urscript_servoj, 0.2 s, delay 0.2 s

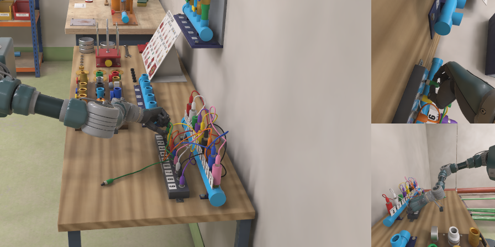R joints 77 14 -106 90 4 -63 29, 651 82 51, 76 -41 -50, 48 88 1, 1, tips 18 36 107, 18 58 109, 7 45 63, -10 44 55, -22 42 50. Torso joints 646. Base. Camera 369 -1564 915, 18 88 -44, 98 -18 5
servoj([1.3462, 0.2397, -1.8454, 1.5719, 0.0628, -1.0975, 0.5129])
rq_move(252)
set_thumb([0.018, 0.036, 0.107])
set_index([0.018, 0.058, 0.109])
set_middle([0.007, 0.045, 0.063])
set_ring([-0.010, 0.044, 0.055])
set_little([-0.022, 0.042, 0.050])
set_torso([0.646])
set_base([0.000, 0.000, 0.0000])

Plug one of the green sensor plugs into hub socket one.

servoj([1.3101, 0.2378, -1.8560, 1.5532, 0.0279, -1.0877, 0.5304])
rq_move(255)
set_thumb([0.022, 0.064, 0.085])
set_index([0.025, 0.031, 0.086])
